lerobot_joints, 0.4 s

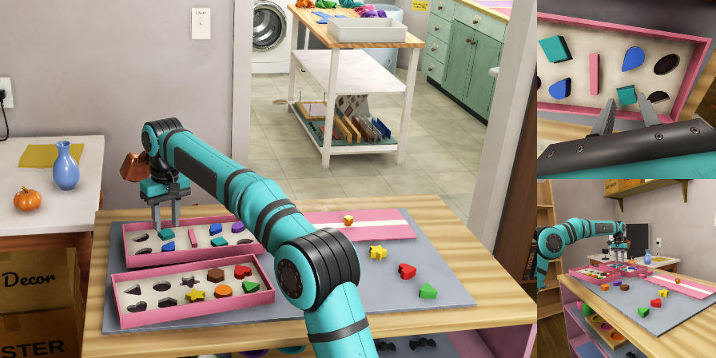R joints -34 31 59 0 90 1, 806 496 62, 0 0 -100, -54 84 0, 38. Base. Camera -560 338 852, 90 -5 -44, -4 -100 4
{"j1.pos": -33.6, "j2.pos": 30.7, "j3.pos": 59.4, "j4.pos": 0.1, "j5.pos": 89.6, "j6.pos": 0.8, "grip.pos": 34, "forward.pos": 0.0, "left.pos": 0.0, "turn_left.pos": 0.0}

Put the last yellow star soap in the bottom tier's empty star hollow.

{"j1.pos": -29.7, "j2.pos": 25.4, "j3.pos": 65.6, "j4.pos": 0.1, "j5.pos": 88.5, "j6.pos": -2.4, "grip.pos": 45, "forward.pos": -0.2, "left.pos": -0.1, "turn_left.pos": 0.0}
